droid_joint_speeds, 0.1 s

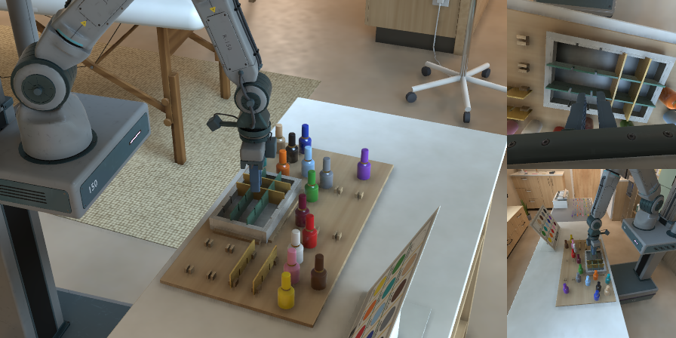R joints -20 38 -4 122 6 20 1, 463 116 98, 0 -1 -100, -18 98 -1, 14. Torso joints 533. Base. Camera 897 -1149 1043, -27 78 -56, 95 31 -3

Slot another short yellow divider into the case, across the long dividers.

[0.72, 0.02, 0.32, 0.03, -0.58, -0.06, -1.16, 0.87, 0.001, 0.000, 0.000, 0.00]
